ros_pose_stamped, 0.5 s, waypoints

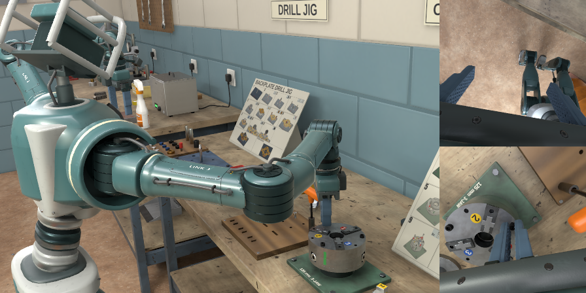R 484 -355 111, 2 0 -100, 60 80 1, 8. L 270 318 311, 0 0 -100, 0 -100 0, 110. Base. Camera -233 -1080 628, 50 81 -31, 84 -54 -7
right_pose: {position: {x: 0.4841, y: -0.3553, z: 0.1113}, orientation: {x: 0.316, y: 0.949, z: 0.002, w: 0.008}}
right_gripper: {position: 0.0084}
left_pose: {position: {x: 0.2695, y: 0.3179, z: 0.3115}, orientation: {x: 1.000, y: 0.001, z: 0.000, w: 0.001}}
left_gripper: {position: 0.1100}
base: {forward: 0.0000, left: 0.0000, turn_left: 0.000}

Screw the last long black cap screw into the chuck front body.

right_pose: {position: {x: 0.4819, y: -0.3531, z: 0.1093}, orientation: {x: 0.794, y: 0.608, z: 0.005, w: 0.003}}
right_gripper: {position: 0.0004}
left_pose: {position: {x: 0.2693, y: 0.3180, z: 0.3116}, orientation: {x: 1.000, y: 0.001, z: 0.001, w: 0.001}}
